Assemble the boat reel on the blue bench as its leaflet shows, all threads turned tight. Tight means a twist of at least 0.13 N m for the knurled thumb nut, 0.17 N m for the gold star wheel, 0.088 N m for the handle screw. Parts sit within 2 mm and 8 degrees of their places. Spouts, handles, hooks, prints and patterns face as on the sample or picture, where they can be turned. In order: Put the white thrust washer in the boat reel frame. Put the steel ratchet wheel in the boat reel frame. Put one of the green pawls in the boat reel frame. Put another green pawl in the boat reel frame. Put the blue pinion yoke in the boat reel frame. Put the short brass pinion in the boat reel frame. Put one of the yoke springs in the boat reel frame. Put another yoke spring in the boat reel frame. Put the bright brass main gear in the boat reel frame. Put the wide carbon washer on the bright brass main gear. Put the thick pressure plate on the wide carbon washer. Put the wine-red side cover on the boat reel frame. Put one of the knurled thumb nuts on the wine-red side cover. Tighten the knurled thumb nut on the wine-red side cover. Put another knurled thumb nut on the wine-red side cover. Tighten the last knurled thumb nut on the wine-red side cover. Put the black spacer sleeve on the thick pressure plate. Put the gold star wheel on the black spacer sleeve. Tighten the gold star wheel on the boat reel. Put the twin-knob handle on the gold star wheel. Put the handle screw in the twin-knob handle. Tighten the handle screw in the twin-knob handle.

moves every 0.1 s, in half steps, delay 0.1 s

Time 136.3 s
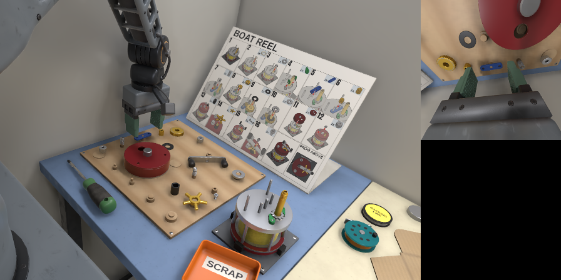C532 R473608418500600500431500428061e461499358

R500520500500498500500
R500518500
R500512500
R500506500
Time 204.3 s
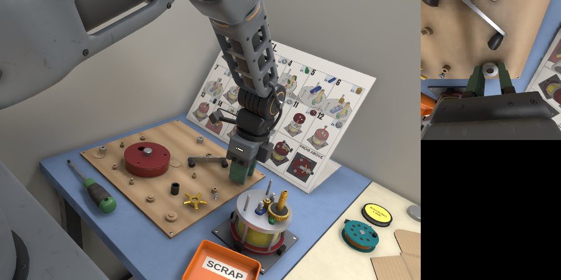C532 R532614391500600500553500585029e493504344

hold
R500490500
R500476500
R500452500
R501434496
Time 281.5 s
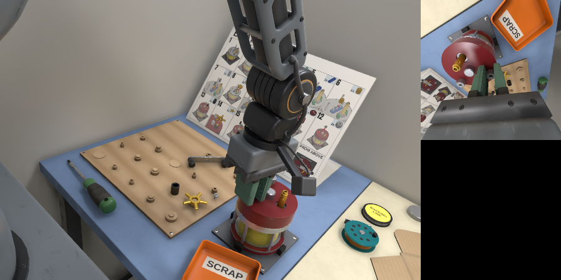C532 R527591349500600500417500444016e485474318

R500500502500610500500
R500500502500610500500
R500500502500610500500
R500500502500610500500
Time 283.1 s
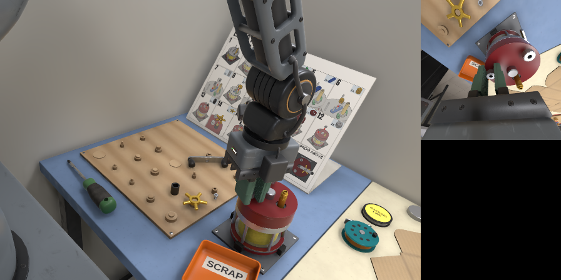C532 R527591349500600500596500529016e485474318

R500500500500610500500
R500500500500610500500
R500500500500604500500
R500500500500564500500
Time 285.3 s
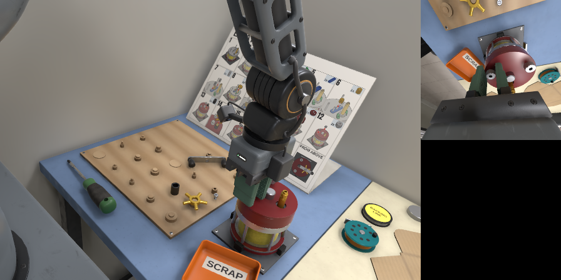C532 R527591349500600500572500569021e485474318

R500498500500390500500
R500498500500390500500
R500500500500390500500
R500500500500390500500
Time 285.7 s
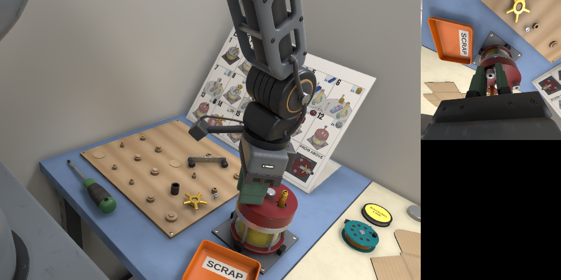C532 R527591349500600500497500600021e485474318

R500500500500390500500
R500500500500390500500
R500500500500390500500
R502500500500390500500
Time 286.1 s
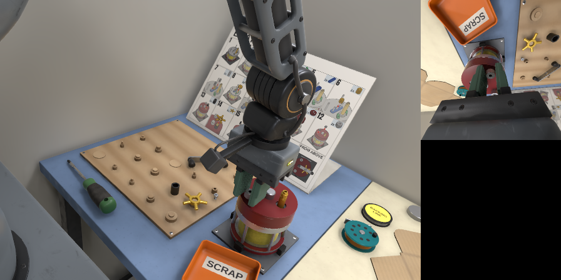C532 R527591349500600500418500557021e485474318

R500500500500390500500
R500500498500390500500
R500500500500390500500
R500500500500390500500
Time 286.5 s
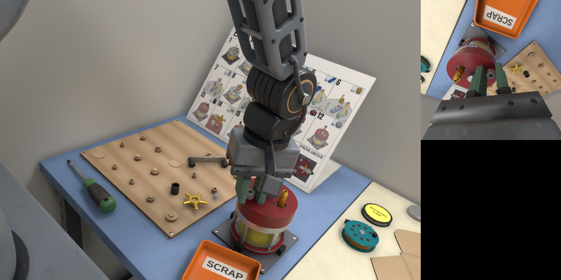C532 R527591349500600500401500487021e485474318

R500500500500390500500
R500500500500390500500
R500500500500392500500
R500500500500390500500
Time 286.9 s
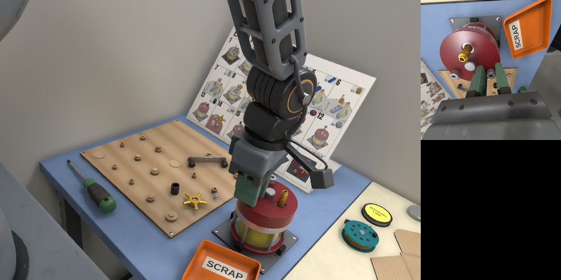C532 R527591349500600500443500418021e485474318

R500500500502390500500
R500500500502398500500
R500498500500436500500
hold
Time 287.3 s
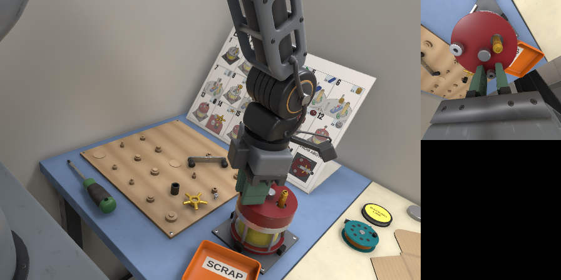C532 R527591349500600500531500405021e485474318

R500500500
R500500500500500500480
hold
R500500500
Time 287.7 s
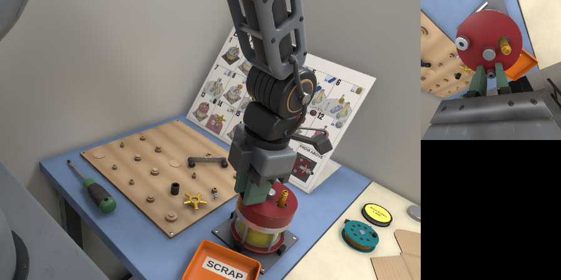C532 R527591349500600500540500408021e485474318

hold
R500500500500508500500
R500500500500548500500
R500500500500588500500
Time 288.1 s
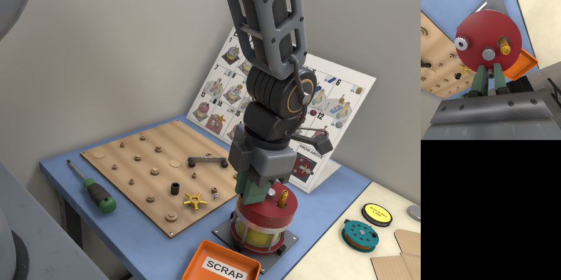C532 R527591349500600500538500408016e485474318

R500500500500606500500
R500500500500610500500
R500500500500610500500
R500500500500610500500
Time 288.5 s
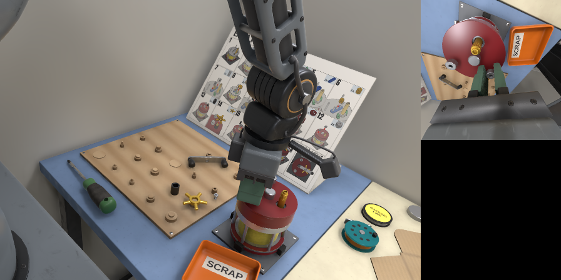C532 R528591349500600500476500403016e485474318

R500500502500610500500
R500500502500610500500
R500500502500610500500
R500500502500610500500
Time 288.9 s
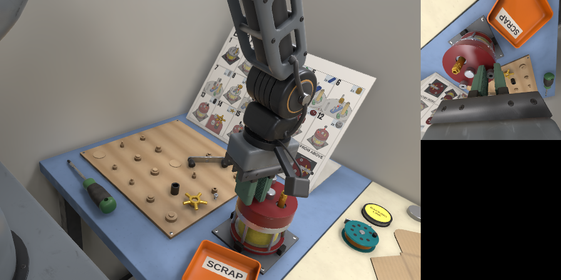C532 R527591349500600500407500462016e485474318

R500500502500610500500
R500500502500610500500
R500500502500610500500
R500500502500610500500
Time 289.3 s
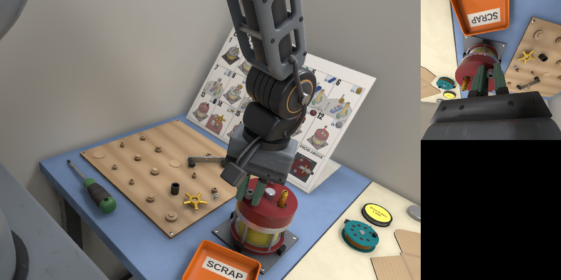C532 R527591349500600500410500544016e485474318

R500500502500610500500
R502500502500610500500
R502500502500610500500
R502500502500610500500
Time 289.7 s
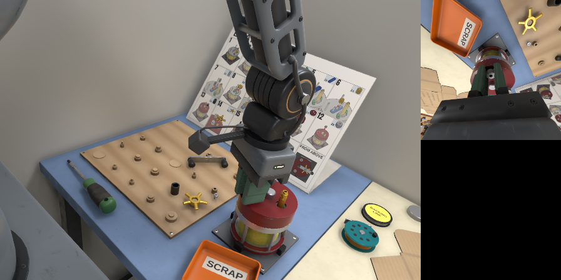C532 R527591349500600500472500596016e485474318

R502500502500610500500
R502500500500610500500
R502500500500610500500
R502500500500610500500
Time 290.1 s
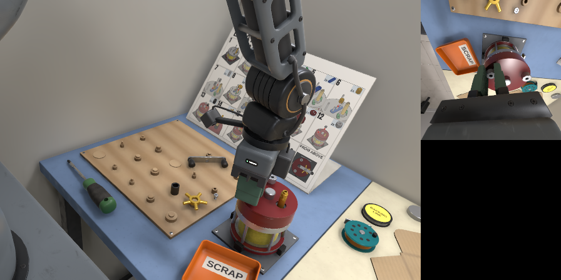C532 R527591349500600500543500590016e485474318

R500500500500610500500
R500500500500610500500
R500500500500610500500
R500500500500610500500
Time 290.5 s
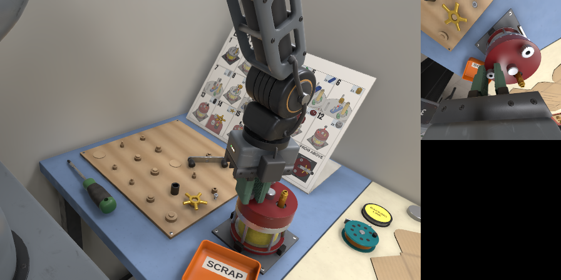C532 R527591349500600500596500528016e485474318

R500500500500610500500
R500500500500602500500
R500500500500564500500
R500500500500522500500
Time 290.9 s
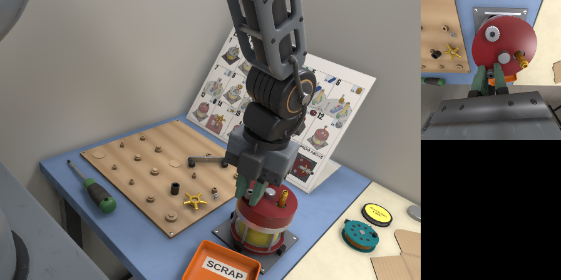C532 R527591349500600500586500449016e485474318

hold
R500500500500500500500
R500500500500500500510
R500500500500500500505
hold
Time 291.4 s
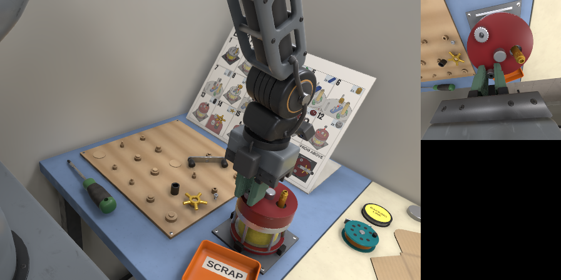C532 R527591349500600500575500433016e485474318

hold
R500500500500492500500
R500500500500454500500
R500500500500412500500
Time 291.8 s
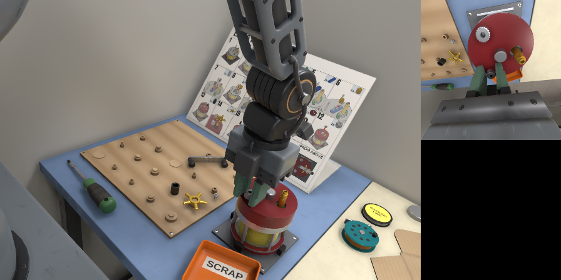C532 R527591349500600500579500439021e485474318

R500500500500394500500
R500500500500390500500
R500500500500390500500
R500500500500390500500
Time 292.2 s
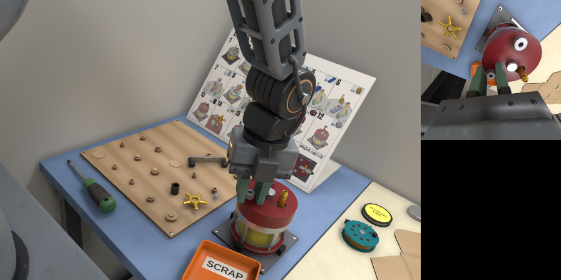C532 R527591349500600500599500514021e485474318

R500500500500390500500
R500500500500390502500
R500500500500390502500
R500500500500390500500
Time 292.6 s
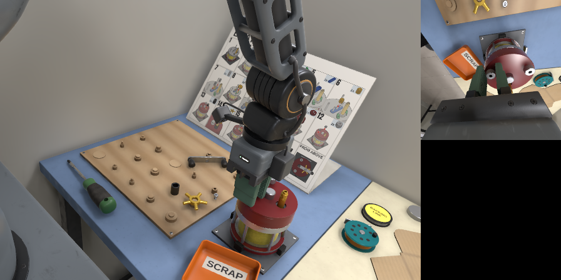C532 R527591349500600500565500576021e485474318

R500500500500390500500
R500500500500390500500
R502500500500390500500
R500500500500390500500
